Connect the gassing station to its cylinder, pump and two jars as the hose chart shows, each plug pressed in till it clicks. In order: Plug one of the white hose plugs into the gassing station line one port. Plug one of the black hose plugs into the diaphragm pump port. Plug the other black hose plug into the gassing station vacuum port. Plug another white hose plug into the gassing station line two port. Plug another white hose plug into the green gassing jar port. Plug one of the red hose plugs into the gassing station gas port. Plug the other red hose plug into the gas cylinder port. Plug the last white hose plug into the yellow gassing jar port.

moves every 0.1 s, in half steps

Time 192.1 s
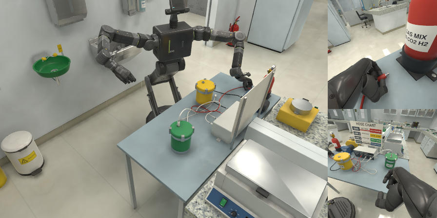C540 R454707561538585536569500427015t518526607i517568608m506544575r490540566l479539559e407663635 L679786642526591467422500437001t518464605i518441607m506457567r491460560l479460555e657703707

hold
Lm500500497r500499497l500499498
hold
hold
Lm500499498r499499499l500499499
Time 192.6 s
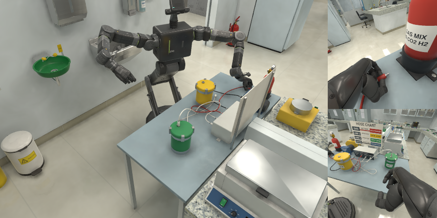C540 R454707561538585536569500427015t518526607i517568608m506544575r490540566l479539559e407663635 L679786642526591467422500437000t517464605i518441607m506456564r491459557l479459552e657703707

L503498501
L503480501
L503460501502500499500t503483490m500499500r500499499l500499499
L502442499504498500500t502487493i503515492m500499499
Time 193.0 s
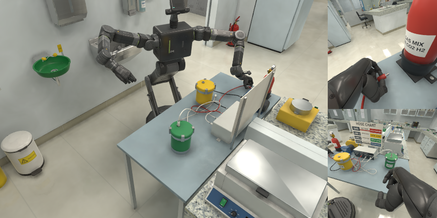C540 R454707561538585536569500428015t518526607i517568608m506544575r490540566l479539559e407663635 L679781642526591468422500437001t517464605i518441607m506455563r490458556l478458551e657702709

L504438499506498500500t502491496i502511495r500499498l500499498
L504434494506498500500t501494497i501508496r500499499l500500499
L505436492506498500500
L506438493507496502500t501492496e500474496
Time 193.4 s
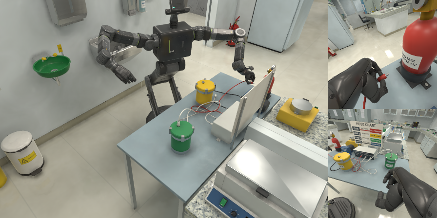C540 R454707561538585536569500427015t518526607i517568608m506544575r490540566l479539559e407663635 L680768641526593473423503436003t518466606i518441607m506455562r490457555l478458550e657698710

L508436493509496501500
L507436491508498499500
L507438491508498499500
L509438490507498502500
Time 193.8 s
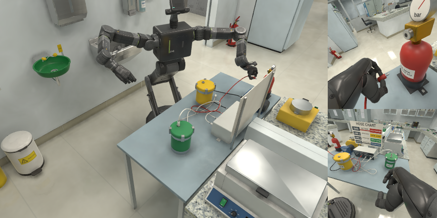C540 R454707561538585536569500427015t518526607i517568608m506544575r490540566l479539559e407663635 L682755640527594479425507435003t518466605i518441607m506455562r490457555l478458550e657694709

L509438490507498502500
L509438490506498500500
L508438488508496499500e496472484
L510436488508496499500
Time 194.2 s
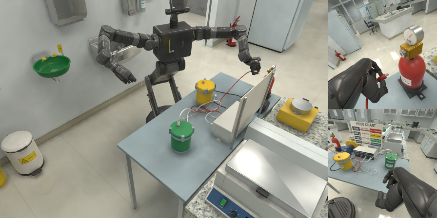C540 R454707561538585536569500427015t518526607i517568608m506544575r490540566l479539559e407663635 L683743637527595484426510434003t518466606i518441607m506455562r490457555l478458550e657690706

L510436488509498501500
L510442488507498502500
L513446484506498500500
L517464483506498500500
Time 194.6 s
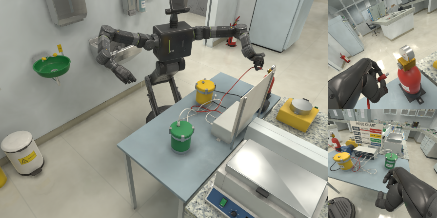C540 R454707561538585536569500428015t518526607i517568608m506544575r490540566l479539559e407663635 L686732635526596489427513433003t518466606i518441607m506455562r490457555l478458550e656685702

L518482485504498500500i502509495m500500501l501500501
L512494491t501490495
L506498498t501488494i502511494
Lt502486492i503513492
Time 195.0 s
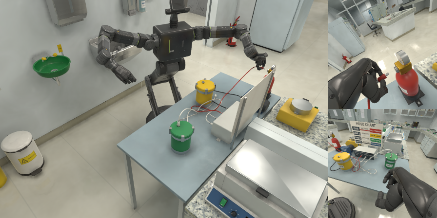C540 R454707561538585536569500427015t518526607i517568608m506544575r490540566l479539559e407663635 L688730633526596491427513433002t518466605i518441607m506455563r490457555l478458551e655684698

Lt502484491i503515491
Lt502486493i503513493
Lt501491496i502509496m500500499r500499499l500500499
Lt501492496i502508496r500499500
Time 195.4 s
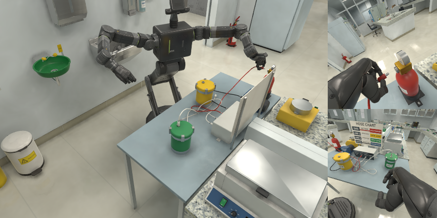C540 R454707561538585536569500427015t518526607i517568608m506544575r490540566l479539559e407663635 L688730633526596491427513433002t518466605i519441607m506454562r490457555l478458550e655684698

hold
Ll500500501
L503500501t500492496m500500501
hold
hold
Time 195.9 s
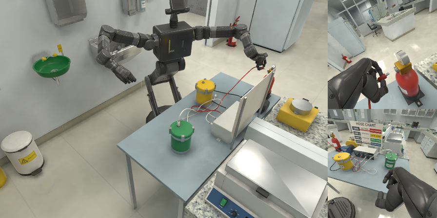C540 R454707561538585536569500427015t518526607i517568608m506544575r490540566l479539559e407663635 L688731633526596491427513433003t519466606i519441607m506455563r490456556l478458551e655684698

hold
hold
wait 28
L504498500500504500500
L506500498500508500500
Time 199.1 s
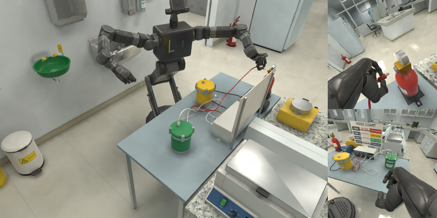C540 R454707561538585536569500427015t518526607i517568608m506544575r490540566l479539559e407663635 L688731633526596490426514434003t519466606i519441607m506454563r490456556l478458551e655684698

L509500497500512500500
L509500495500512500500
L509500495500510500500t501490495i501510494
L509500495499510498500t501491496i501509495
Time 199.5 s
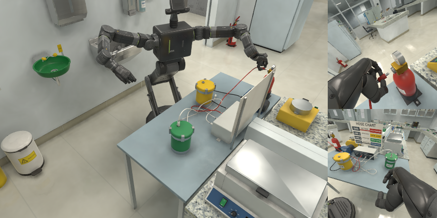C540 R454707561538585536569500427015t518526607i517568608m506544575r490540566l479539559e407663635 L690731631526596489422514439003t519466606i519442607m506454563r490456556l478458551e655684700

L511500494t501489495i501511494
L510500492t501486493i502513493
L508498493t501484491i503514491
L508498493t502482490i504516490
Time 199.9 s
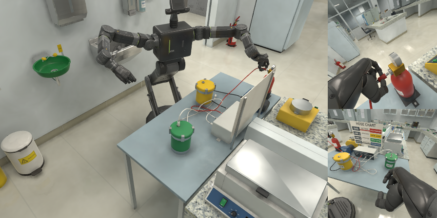C540 R454707561538585536569500427015t518526607i517568608m506544575r490540566l479539559e407663635 L691731629526596488421514441002t519466605i519442607m506454563r490456556l478458551e655685699

L508498493498498501500t502480488i503518488
L508500493497494499500t502481489
L507498495t502479488i504519488
L506498498
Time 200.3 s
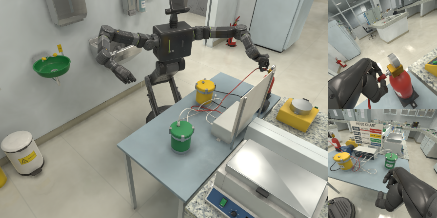C540 R454707561538585536569500428015t518526607i517568608m506544575r490540566l479539559e407663635 L692731628527596488422514439002t519465605i518442607m506454563r490456556l478458551e655685697

hold
hold
Re502500499 L509498497497498499500e497492492
L512498493497496499500
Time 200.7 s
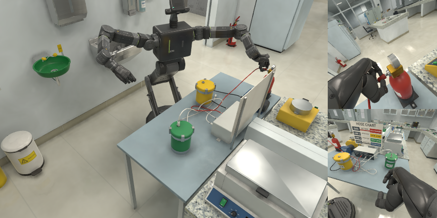C540 R454707561538585536569500428015t518526607i517568608m506544575r490540566l479539559e407663635 L693731628528595487423514438002t518465605i519442607m506454563r490456556l478458551e655684697

L515498490497494497500
L515498490497494497500
L517498489497494499500
L517500487497492499500
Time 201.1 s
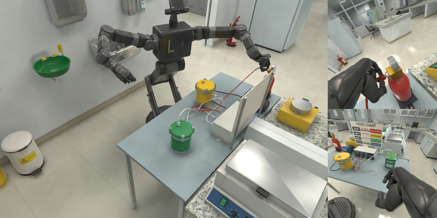C540 R453707561538585536569500428015t518526607i517568608m506544575r490540566l479539559e407663635 L694731627529595487426514434001t515465605i519442607m506454563r490456556l478458551e654684695

L515500488499490498500
L514500486499490498500
L512500487497488499500
L512502485497488499500
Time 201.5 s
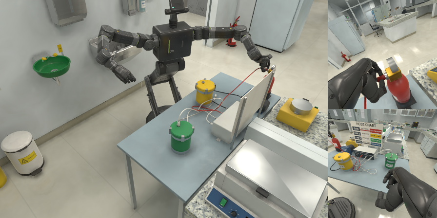C540 R454707561538585536569500428015t518526607i517568608m506544575r490540566l479539559e407663635 L694731626532594489432514428001t515465605i519442607m506454563r490456556l478458551e653684691

L509500490498488501500
L509500490498492501500
L509500490500496500500
L509500490500498500500
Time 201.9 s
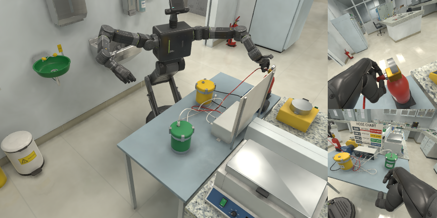C540 R454707561538585536569500428015t518526607i517568608m506544575r490540566l479539559e407663635 L694731626533594490436514425001t514464605i519442607m506454563r490456556l478458551e653685689

hold
hold
L507500495501508504500
L504500499504514505500
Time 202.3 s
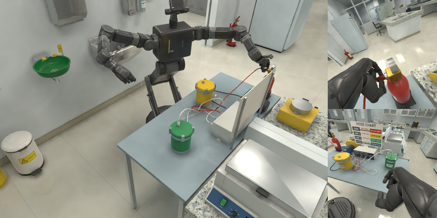C540 R454707561538585536569500427015t518526607i517568608m506544575r490540566l479539559e407663635 L694731627532594489434514426001t515465605i519442607m506454563r490456556l478458551e653685689

L501498504507518506500
L500498506507516506500
L500498504504512505500
L501498502t502484491i503515491
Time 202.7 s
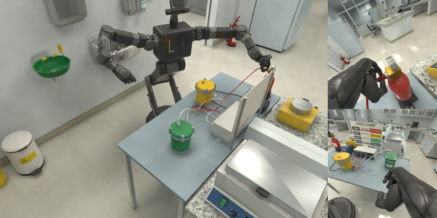C540 R454707561538585536569500427015t518526607i517568608m506544575r490540566l479539559e407663635 L694731627528595490427514434001t517465606i519442607m506454563r490456556l478458551e654684693

L504498500t500494497i501506497
L506498498t499500500i500500501
Lt500501500i500499500
Lt500502500i500499499
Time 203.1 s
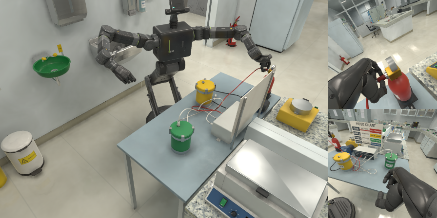C540 R454707561538585536569500427015t518526607i517568608m506544575r490540566l479539559e407663635 L694731627528596490426514434004t516467606i518440608m506454563r490456556l478458551e654684693

Lt501503501i500499499
Lt501505499i500494499m500501502r500501501l500501501
Lt501509501i499491500m500501505r500503503l501502504
Lt501506501i499493501m500500506r500504505
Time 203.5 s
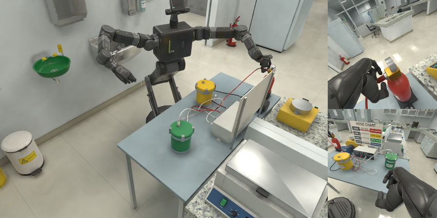C540 R454707561538585536569500427015t518526607i517568608m506544575r490540566l479539559e407663635 L695731627528596490426514434015t517474607i518433607m506456566r490459558l478459553e654684693

Lt500502500i499497501m500500506r500502506l501502505
Lt500499499m500500505l500500503
Lm500501505l500500503
Lr500500502l500500502
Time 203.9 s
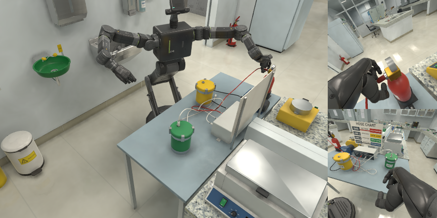C540 R454707561538585536569500427015t518526607i517568608m506544575r490540566l479539559e407663635 L695731627528596490426514434016t517475606i517432608m506456573r490460563l478460558e654684693

Lr500500502
Lr500500502
Lr500500502l501500501
hold
Ll500501501
L492486507
L478462517
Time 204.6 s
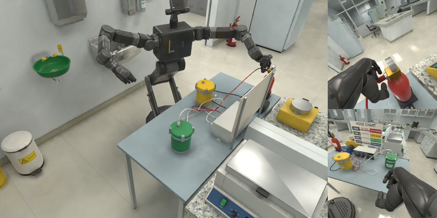C540 R454707561538585536569500427015t518526607i517568608m506544575r490540566l479539559e407663635 L694730627528596490426514434015t517475606i517432608m506456574r490460566l478461560e654684693

L459448528498502501500e505478530
L443450542498506501500e508480546
L438470544500516500500e511492558
L446492537500528500500e511504558
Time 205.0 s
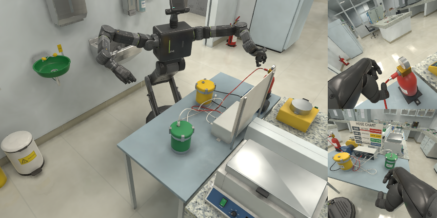C540 R454707561538585536569500428015t518526607i517568608m506544575r490540566l479539559e407663635 L684721633527595487423514437015t517475606i517432608m506456574r490460566l478461560e655681702

L454508526501536502500e509506559
L462512518499540503500
L468512512499540503500
L476510509499540503500
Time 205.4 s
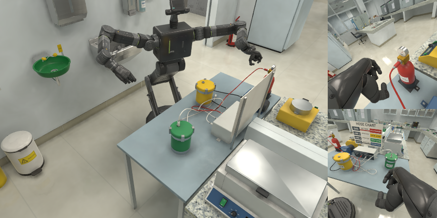C540 R454707561538585536569500427015t518526607i517568608m506544575r490540566l479539559e407663635 L675723637523595480410513459015t517475606i517432608m506456574r490460566l478461560e657683713

L481506505499540503500
L483506506499538503500
L485504506501538502500
L486504503501540502500
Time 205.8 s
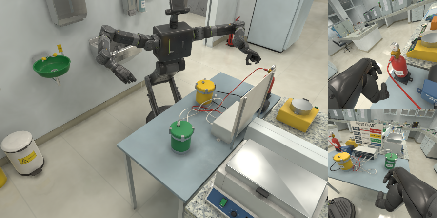C540 R454707561538585536569500427015t518526607i517568608m506544575r490540566l479539559e407663635 L671725638515596475402512485015t517475606i517432608m506456574r490460566l478461560e657686723

L485504501499540503500
L486504503499538503500
L488504502499538503500
L488504502501540502500
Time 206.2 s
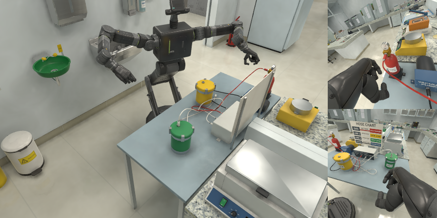C540 R454707561538585536569500428015t518526607i517568608m506544575r490540566l479539559e407663635 L668725638507596472401510512015t517475606i517432608m506456574r490460566l478461560e656690732

L487504500501538502500
L487502500499538503500
L487502500499538503500
L487504500499540503500
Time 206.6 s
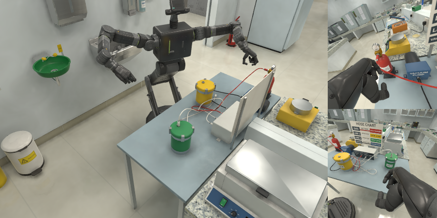C540 R454707561538585536569500427015t518526607i517568608m506544575r490540566l479539559e407663635 L665726638498596471408509539015t517475606i517432608m506456574r490460566l478461560e654693740

L487504500501540502500
L489504500501538502500
L487504499501538502500
L487504499501538502500
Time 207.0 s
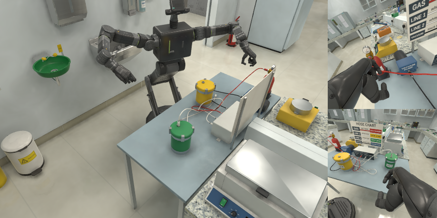C540 R454707561538585536569500427015t518526607i517568608m506544575r490540566l479539559e407663635 L662727638489596474422508562015t517475606i517432608m506456574r490460566l478461560e653695745

L486504497501540502500
L486506497501540502500
L487506499501538502500
L487504499501536502500
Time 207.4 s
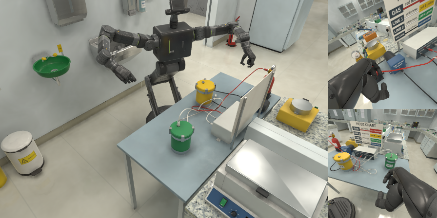C540 R454707561538585536569500427015t518526607i517568608m506544575r490540566l479539559e407663635 L658728638481596479442507581015t517475606i517432608m506456574r490460566l478461560e652695746

L486504497501534502500
L486504497501530502500
L490504497500520500500
L497500499500510500500
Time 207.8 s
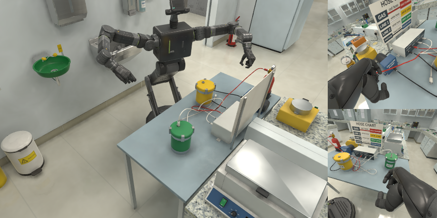C540 R454707561538585536569500427015t518526607i517568608m506544575r490540566l479539559e407663635 L656729638477596483459506591015t517474606i517432608m506456574r490460566l478461560e652695746

hold
hold
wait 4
L501502497
hold
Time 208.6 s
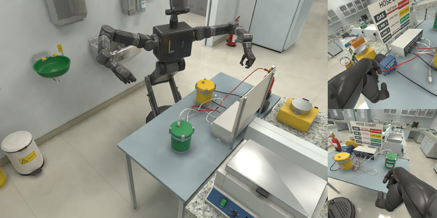C540 R454707561538585536569500427015t518526607i517568608m506544575r490540566l479539559e407663635 L656729637477596484460506592015t517474606i517432608m506456574r490460566l478461560e652695745

hold
hold
L496500500500510500500
L489504498502522499500
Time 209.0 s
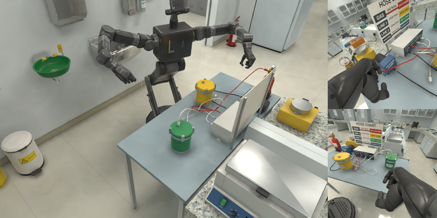C540 R454707561538585536569500427015t518526607i517568608m506544575r490540566l479539559e407663635 L655730637476596484462506592015t517475606i517432608m506456574r490460566l478461560e652695745

L483506495502532499500
L481510494503536501500
L476512492501538502500
L473514491501538502500
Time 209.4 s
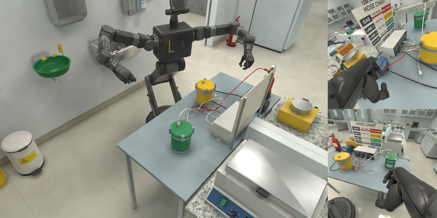C540 R454707561538585536569500427015t518526607i517568608m506544575r490540566l479539559e407663635 L651732637473596491485505599015t517475606i517432608m506456574r490460566l478461560e654694742

L471514490503540501500e510488469
L471518490503540501500e510486464
Re502496499 L468520488502540499500e510484462
L467524487502538499500
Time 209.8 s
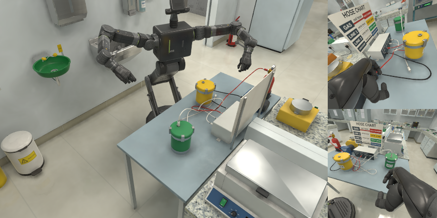C540 R454707561538585536569500428015t518526607i517568608m506544575r490540566l479539559e407663635 L645735635472596501513503599015t517475606i517432608m506456574r490460566l478461560e656692735

L467524485502538499500
L466526483503538501500
L463530482502540499500
L463530482502540499500
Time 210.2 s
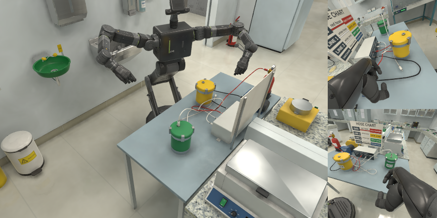C540 R454707561538585536569500427015t518526607i517568608m506544575r490540566l479539559e407663635 L638741632473596509539502592015t517475606i517432608m506456574r490460566l478461560e657690725

L461534482502540499500
L463532482500538500500
L463534482500538500500e499500434
L464532483502538499500
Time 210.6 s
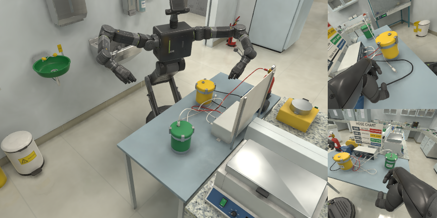C540 R454707561538585536569500428015t518526607i517568608m506544575r490540566l479539559e407663635 L630748628477596517563501578015t517475606i517432608m506456574r490460566l478461560e658691713

L464532483502540499500
L465530485501540497500
L470528488501538497500
L471526491501538497500
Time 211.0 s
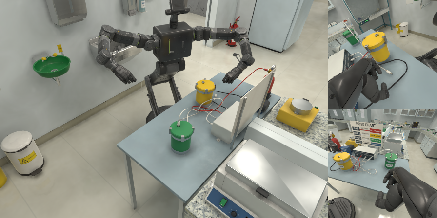C540 R454707561538585536569500427015t518526607i517568608m506544575r490540566l479539559e407663635 L624754625484596524582499557015t517475606i517432608m506456574r490460566l478461560e656692700

L474524493502538499500
L476522494500540500500e484506444
L477522496499540498500
L477520496501538497500
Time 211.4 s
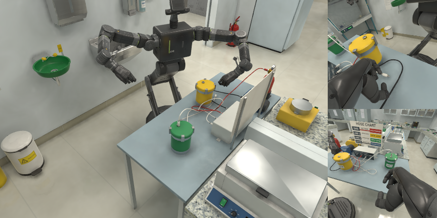C540 R454707561538585536569500427015t518526607i517568608m506544575r490540566l479539559e407663635 L619759623492596527594498533015t517475606i517432608m506456574r490460566l478461560e653694689

L477522496501538497500
L475526494501536497500
L467540493499526498500
L462552489500516500500e478522457
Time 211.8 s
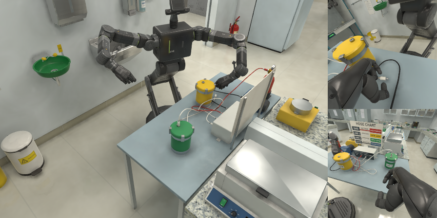C540 R454707561538585537569500427015t518526607i517568608m506544575r490540566l479539559e407663635 L613765622501596529599496510015t517474606i517432608m506456574r490460566l478461560e649697679

L468550488
L477538489
L492520495
hold
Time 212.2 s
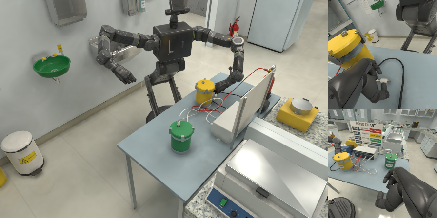C540 R454707560538585537569500427015t518526607i517568608m506544575r490540566l479539559e407663635 L608773619501596529600497507015t517474606i517432608m506456574r490460566l478461560e646701674

L501498502
hold
hold
hold
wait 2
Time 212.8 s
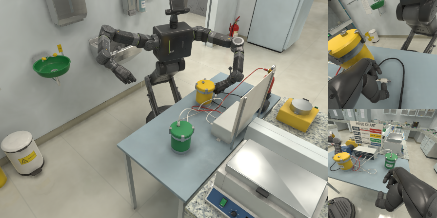C540 R454707561538585536569500427015t518526607i517568608m506544575r490540566l479539559e407663635 L608773619501596529600497507015t517475606i517432608m506456574r490460566l478461560e646701674

L502498506
hold
hold
hold
L500508500
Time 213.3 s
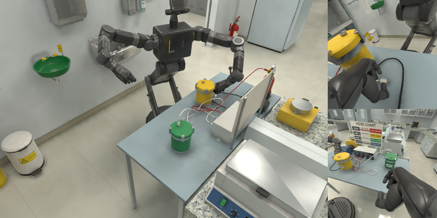C540 R454707561538585536569500427015t518526607i517568608m506544575r490540566l479539559e407663635 L608773620501596529600497507015t517475606i517432608m506456574r490460566l478461560e646701675

L497518497
L494528496
L492532496
L492536496
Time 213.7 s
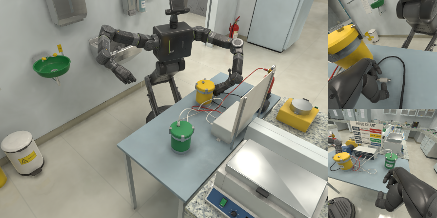C540 R454707561538585537569500427015t518526607i517568608m506544575r490540566l479539559e407663635 L607778619501596529600497507015t517474606i517432608m506456574r490460566l478461560e645704673

L492536496
L497530497e489512487
L500522500t500497500i500503500
L501514502t501495500i501505500
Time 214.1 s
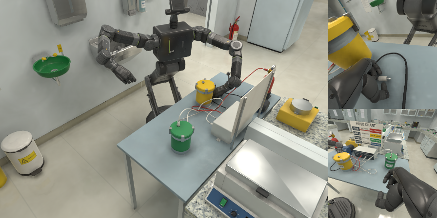C540 R454707561538585536569500427015t518526607i517568608m506544575r490540566l479539559e407663635 L606785618501596529600497507014t517474606i517432608m506456574r490460566l478461560e643707670

L501510504i501505500
Li500505500
Li500504500
Lt500499500i500504501
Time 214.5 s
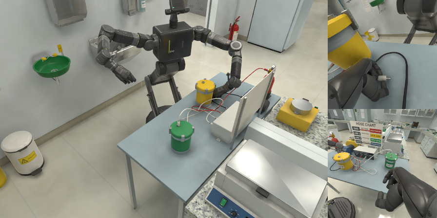C540 R454707561538585537569500428015t518526607i517568608m506544575r490540566l479539559e407663635 L606786618501596529600497507007t518470606i518438607m506456574r490460566l478461560e643707670

Lt500497500i501504501
Lt500498499i500503499
L503504503501500497500t501489494i502510494m500500498r500499498l501499498
Lt502482490i503516490m500500497r500500497
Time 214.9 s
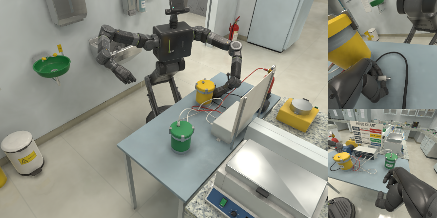C540 R454707561538585536569500428015t518526607i517568608m506544575r490540566l479539559e407663635 L606786618501596529600497507004t518468606i518441606m506456573r490460565l478461559e643707670

Lt502481489i503517490m500500497l501499497
Lt502480489i503517491m500500497r500500497
Lt502480489m500500497r500500497l500500498
Li502517491m500500497r500500497l500500498
